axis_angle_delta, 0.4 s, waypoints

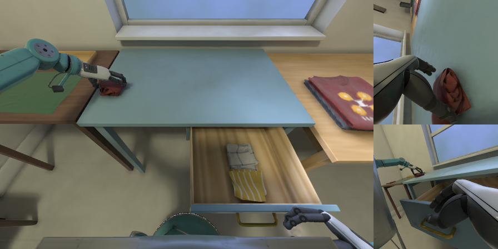R 176 -269 780, -6 88 -47, 96 18 21, 15, tips 15 32 124, 21 62 125, 4 62 125. L 695 344 833, 46 10 -88, -21 98 0, 96, tips 16 12 123, 21 -105 124, 4 -107 126. Base. Head 0 54. Camera 204 0 1209, 58 0 -81, 0 -100 0

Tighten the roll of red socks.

right position: -0.9 -3.7 -4.9; rotation: -0.52 -0.48 -0.71 16.7; gripper: 1.5; thumb: 0.0 -0.1 0.0; index: 0.0 0.1 0.0; middle: 0.0 0.0 0.1
left position: 1.0 0.2 -2.0; rotation: 0.73 -0.51 0.45 0.2; thumb: 0.0 0.0 0.1; index: 0.0 0.0 0.0; middle: 0.0 0.0 0.0
head: 0.1 -0.1
